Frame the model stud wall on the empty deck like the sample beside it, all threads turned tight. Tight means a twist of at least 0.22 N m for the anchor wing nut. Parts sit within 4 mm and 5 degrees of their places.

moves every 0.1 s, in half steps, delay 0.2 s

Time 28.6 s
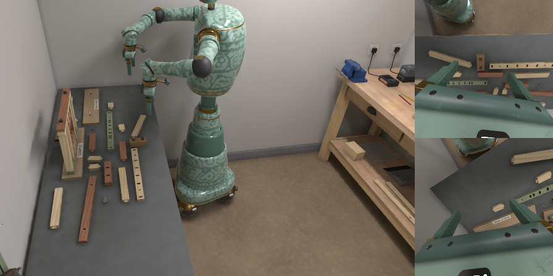C537 R400740726500600500499500400110e434674789 L441738622500600500498500400110e502663587

hold
B500500503
B501501511
B502502522
L500500498 B503504532
B503505542
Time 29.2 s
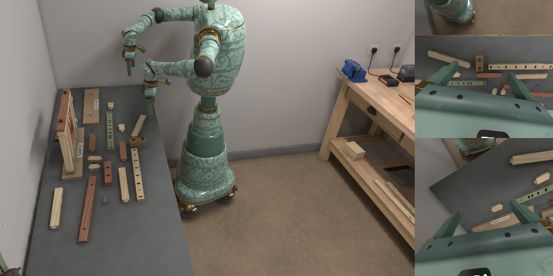C537 R400740723500600500502500400110e433674788 L443738620500600500500500400110e504663587

B504506552
B504506560
R502498500 B505507566
B505508572
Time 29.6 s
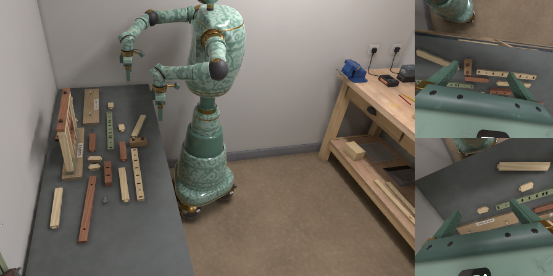C537 R400740704500600500515500401110e425674775 L457738608500600500514500401110e519663584

B506508576
B506508579
B506509580
B506509579
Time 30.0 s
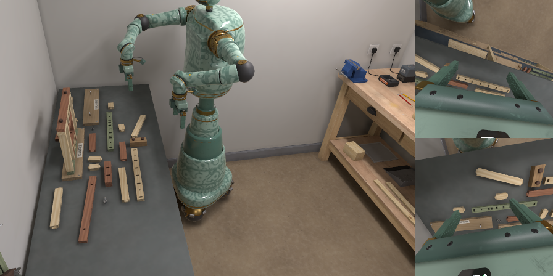C537 R405740675500600500537500407110e414674750 L482738594500600500535500406110e547663584

B505509576
B505508573
B505507568
B505507562
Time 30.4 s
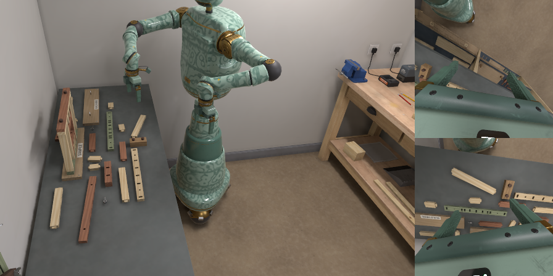C537 R418740646500600500557500418110e409674721 L511738585500600500556500417110e577663591

B504506554
B503505546
B503504536
B502503526
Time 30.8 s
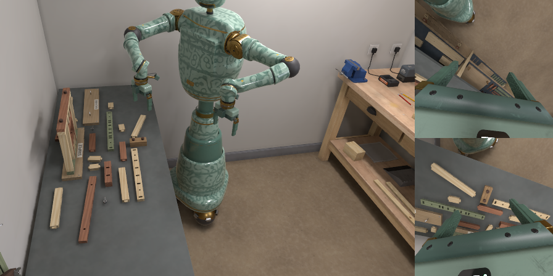C537 R432740626500600500571500430110e410674697 L535738583499600500570500429110e600663601

B501501515
hold
hold
hold
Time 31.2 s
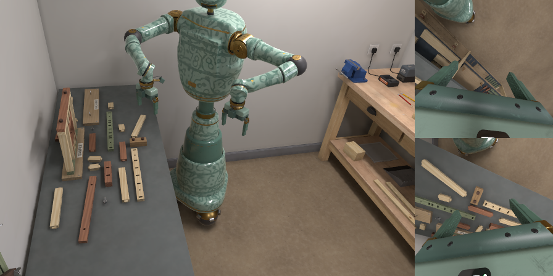C537 R438740619500600500576500435110e412674687 L544738583499600500575500434110e609663607

hold
hold
hold
R504500501498500498500
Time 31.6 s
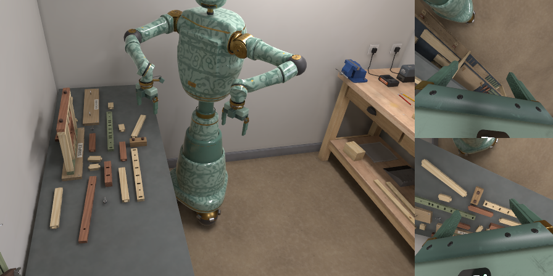C537 R438740620500600500576500435110e412674687 L544738583500600500575500434110e609663607

R514504499497502493500
R525508494496502487500e502510498
R538510493495504481500e499510504
R548512491492506476500e499518504
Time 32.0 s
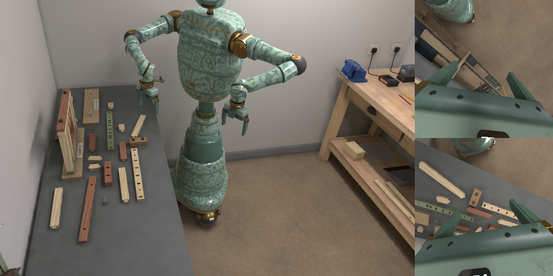C537 R440740619503600499575496434110e412675687 L544738583500600500575500434110e609663607

R559512488489510470500e497526508
R570508484489514461500e499530508
R581502482490516455500e501534508
R585494479489520451500e500536510
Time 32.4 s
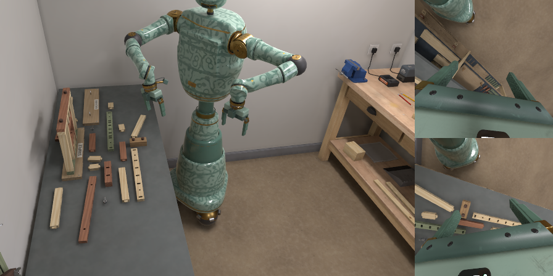C537 R451743617523597492569478431110e412679688 L544738583500600500575500434110e609663607

R590484474488528445500e500542512
R587472469491534437500e501546516
R580458464492538431500e503548519
R569448458495546428500e502550523
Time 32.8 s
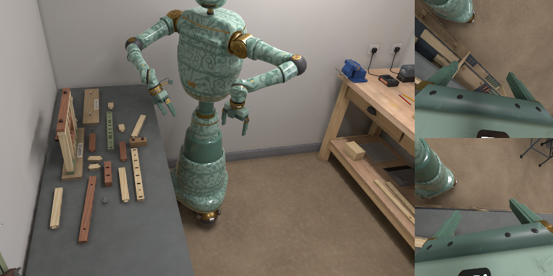C537 R470741611554581478542451424110e412686690 L544738583500600500575500434110e609663607

R551440452500552423500e504554525
R528434448505558420500e507556528
R498436443509564416500e508558532
R468446443516568413500e512560535
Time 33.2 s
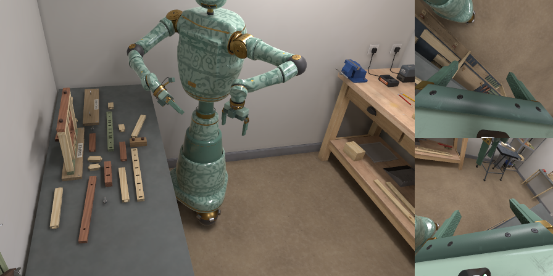C537 R483730602577543453483442420110e413697694 L544738583500600500575500434110e609663607

R437464446522570411500e514560537
R411486453527574409500e515558539
R389516463533578410500
R369546480539578410500
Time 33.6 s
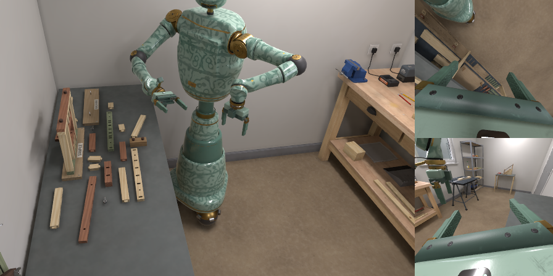C537 R474720589559507420421485440110e415708700 L544738583500600500575500434110e609663607

R362576501545580411500
R359602525549580411500e511536543
R363618546549580411500e505528540
R374622566548580413500e500520535
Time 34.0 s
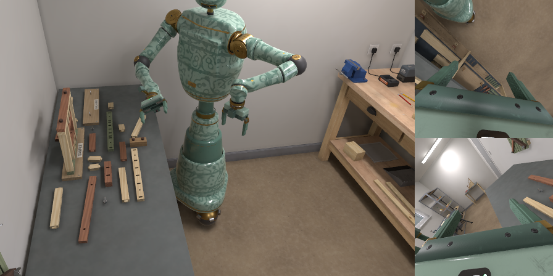C537 R446732587510511401416554498110e418719709 L544738583500600500575500434110e609662607

R390616582548578417500e494510531
R408602593545574423500e487502526
R425586598541572430500e482494523
R439568599540568436500e478490518
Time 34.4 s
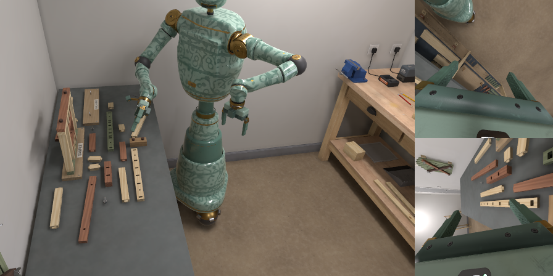C537 R421757601476550417479581555110e418723717 L544738583500600500575500434110e609662607

R450550595537566444500e477484514
R459536592534564449500e475482514
R470522588531560455500e474480511
R477508583530554461500e475480512
